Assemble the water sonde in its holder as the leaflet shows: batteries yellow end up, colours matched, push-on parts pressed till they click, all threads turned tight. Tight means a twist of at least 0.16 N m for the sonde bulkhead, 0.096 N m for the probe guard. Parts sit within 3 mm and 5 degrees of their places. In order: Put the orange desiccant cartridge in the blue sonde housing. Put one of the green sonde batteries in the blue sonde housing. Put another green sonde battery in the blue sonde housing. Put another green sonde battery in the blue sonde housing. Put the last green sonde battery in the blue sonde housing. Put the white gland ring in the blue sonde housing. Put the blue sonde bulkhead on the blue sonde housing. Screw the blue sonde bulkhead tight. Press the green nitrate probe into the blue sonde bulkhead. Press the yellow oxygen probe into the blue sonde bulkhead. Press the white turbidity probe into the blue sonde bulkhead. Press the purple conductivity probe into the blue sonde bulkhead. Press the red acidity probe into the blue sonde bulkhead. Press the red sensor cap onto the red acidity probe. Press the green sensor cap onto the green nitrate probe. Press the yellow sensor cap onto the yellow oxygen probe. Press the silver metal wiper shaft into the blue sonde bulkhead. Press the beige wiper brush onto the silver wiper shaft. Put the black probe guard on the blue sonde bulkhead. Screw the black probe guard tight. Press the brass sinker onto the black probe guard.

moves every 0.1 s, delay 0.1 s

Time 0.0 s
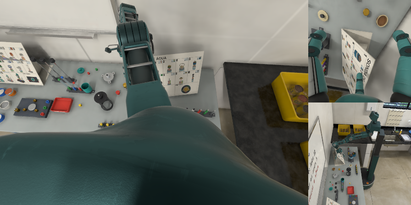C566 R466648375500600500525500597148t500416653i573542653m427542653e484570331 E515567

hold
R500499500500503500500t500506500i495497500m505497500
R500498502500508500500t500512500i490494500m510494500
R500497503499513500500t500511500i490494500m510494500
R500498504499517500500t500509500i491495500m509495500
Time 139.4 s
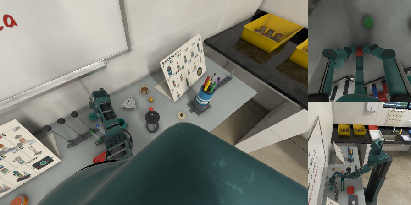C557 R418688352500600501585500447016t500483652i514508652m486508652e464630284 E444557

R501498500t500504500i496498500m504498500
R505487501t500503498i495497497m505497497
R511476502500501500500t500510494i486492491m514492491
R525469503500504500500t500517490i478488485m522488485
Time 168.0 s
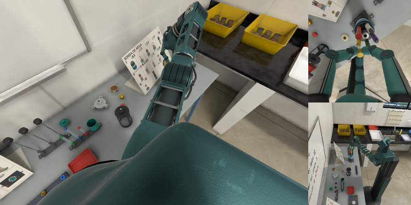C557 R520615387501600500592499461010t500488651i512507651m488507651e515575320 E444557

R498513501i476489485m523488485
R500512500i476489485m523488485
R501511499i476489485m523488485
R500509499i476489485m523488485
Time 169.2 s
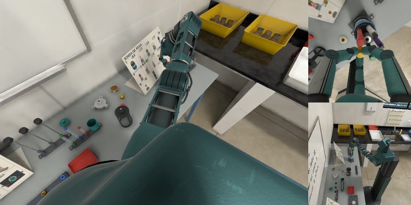C557 R519623388504600501592497461009t500488651i512507651m488507651e514581320 E444557

R500506500i476490485m524489485
R501501500i477490485m524489485
R501499500i476491485m524489484
R500498500i476491485m524489484
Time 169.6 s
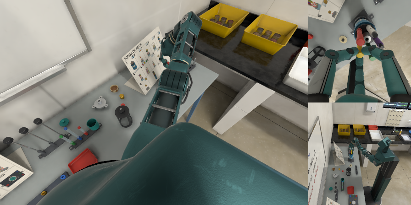C557 R519623387504600501592497461010t500488651i512507651m488507651e514581319 E444557

R500497500i476491485m524489484
Ri476491485m524489484
Ri476491485m524489484
Ri476491485m524489484
Ri476491485m524489485
R500498499500501500500t500508496i487495493m513494493
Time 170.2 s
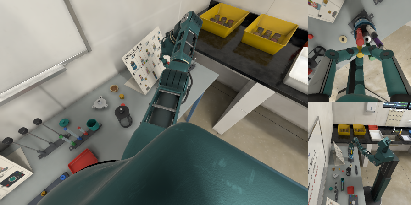C557 R519622387504600500592497461010t500488651i512507651m488507651e514580319 E444557

R500498499500502500500t500500499i499500500m501500500
R500499499500502500500t500499500i501500500m499500500
R499499500500502500500t500499500i501500500m499501500
R499495500500502500500t500499499i501501499m499501499
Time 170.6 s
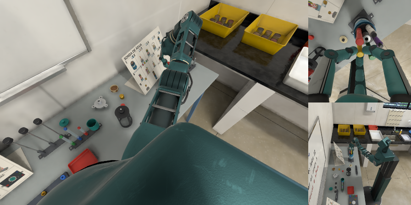C557 R519622387503600500591497459014t500486652i514508652m486508652e514581319 E444557

R499486499t500498499
R491485497t500499500m499501499
R477493493500499500500t500498501m499500500
R463504489500498501500t500498501i501501501m499501501
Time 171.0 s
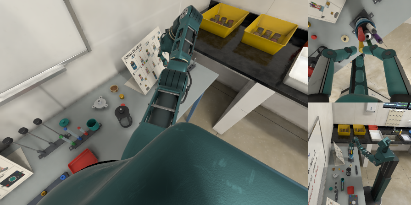C557 R517617387503600500590497457016t500484651i514508651m485509651e513581320 E444557

R454511485500498501500t500497501i502501501
R450514483499497501500
R450515481499497502500
R450514480499496502500
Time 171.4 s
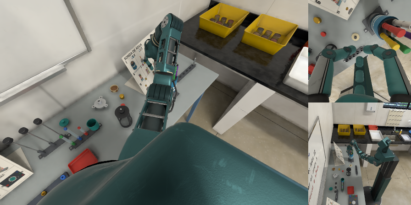C557 R497622380502600500592498461020t500482652i516509652m484509652e504595317 E444557

R451514479499496501500
R451514478499496501500
R451514477500496501500
R452513476500495501500
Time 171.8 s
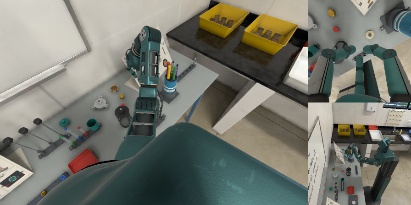C557 R476628371501600500594499466020t500481652i516509652m484509652e492607312 E444557

R453512475499495501500
R454511473499495501500
R454511472500494500500
R454510471500493500500
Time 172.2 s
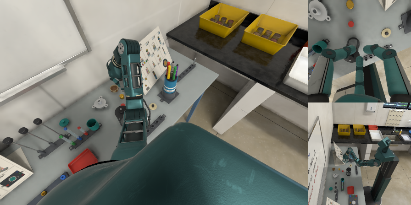C557 R456633360500600500596500473020t500481652i516509652m484509652e481616306 E444557

R455509470499493500500
R456508468499493501500
R457507466500493501500
R457506465500493500500
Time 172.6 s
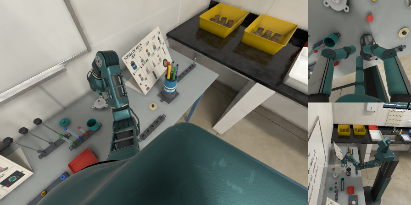C557 R437637347500600500599500484020t500481652i516509652m484509652e471622298 E444557

R458505464500492500500
R460504462499491500500
R461503461499491500500
R462501461500491501500
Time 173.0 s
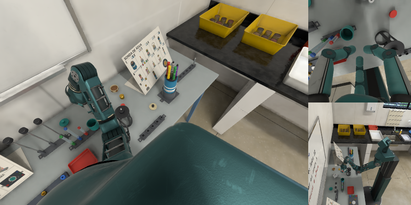C557 R420639331500600500600500496020t500481652i516509652m484509652e462626290 E444557

R463499459500490501500
R465499458499490500500
R465498458499490500500
R466497457500490500500
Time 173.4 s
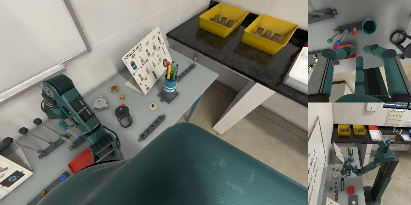C557 R404639314500600500599500510020t500481652i516509652m484509652e453627282 E444557

R466496456500489501500
R467496456499489501500
R467495456499489500500
R467495457500490500500
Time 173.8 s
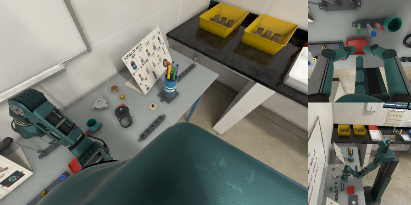C557 R389637295500600500597500526020t500481652i516509652m484509652e445627274 E444557

R467496457500490501500
R470496461500490501500
R475497467500492500500
R483498478499495500500
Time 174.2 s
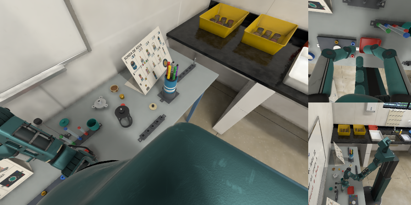C557 R376635278500600500592500540020t500481652i516509652m484509652e436624266 E444557

R492499491
R499500499500499501500
hold
hold
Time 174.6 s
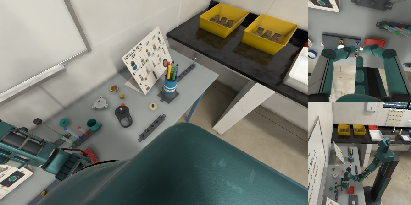C557 R373635274500600500590500543020t500481652i516509652m484509652e433623263 E444557

B500500499
B500500495
B500500488
B500500480
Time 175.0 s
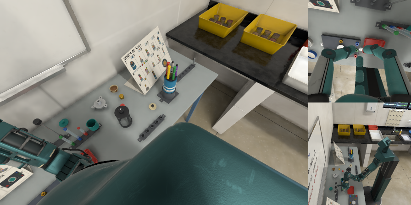C557 R373635274500600500590500543020t500481652i516509652m484509652e433623263 E444557

B500500474
B500500468
R500499501 B500500462
B500500456
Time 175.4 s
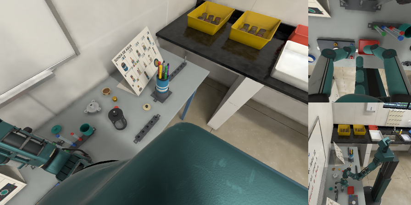C557 R373635274500600500590500543020t500481652i516509652m484509652e433623262 E444557

R500500501 B500500451
B501500446
B501500441
B501500436
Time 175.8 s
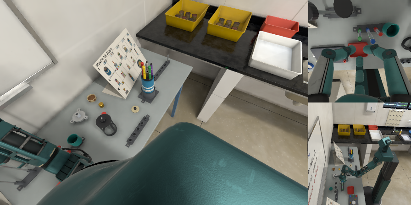C557 R373635274500600500590500543020t500481652i516509652m484509652e432623262 E444557

B500500431
B500500427
R501499501 B501500425
B501500422
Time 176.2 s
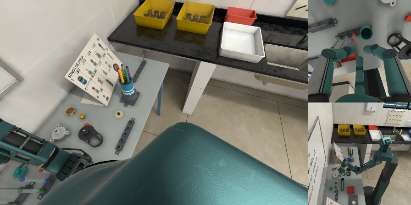C557 R373635274500600500590500543020t500481652i516509652m484509652e432623261 E444557

B501500418
B500500416
B501500415
B501500414
